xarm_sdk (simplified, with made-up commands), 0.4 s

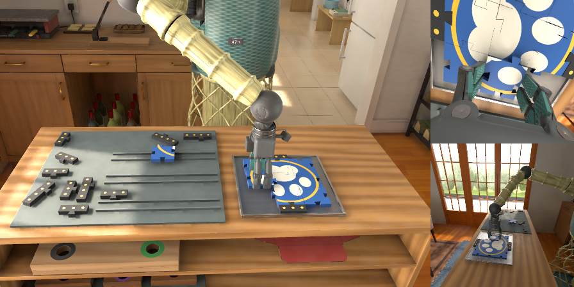R 760 78 36, 0 1 -100, 100 8 0, 73. Base. Camera 1680 -42 725, -85 -1 -53, -3 100 2
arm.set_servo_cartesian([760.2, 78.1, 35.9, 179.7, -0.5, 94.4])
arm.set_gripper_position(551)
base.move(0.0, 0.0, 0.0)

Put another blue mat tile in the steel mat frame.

arm.set_servo_cartesian([759.0, 76.8, 36.5, 179.8, -0.4, 94.7])
arm.set_gripper_position(665)
base.move(-0.1, 0.0, 0.0)
